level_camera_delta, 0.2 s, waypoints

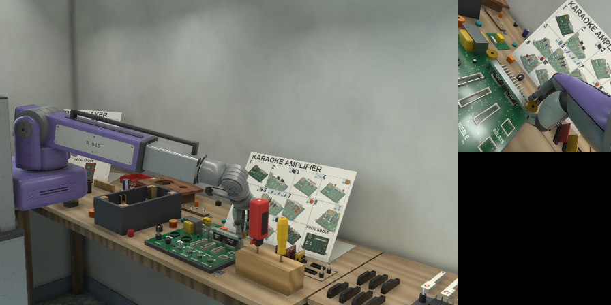R 56 570 1505, 0 100 0, 40 0 92, 20, tips 15 30 122, 24 65 123, 6 64 124, -8 31 78, -18 32 70. Base. Camera 646, 1 21 98, 100 -3 0

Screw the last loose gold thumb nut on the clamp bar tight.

R500500500500513500483t502514495i498491498m500490496r500499497l502499496 B500500500
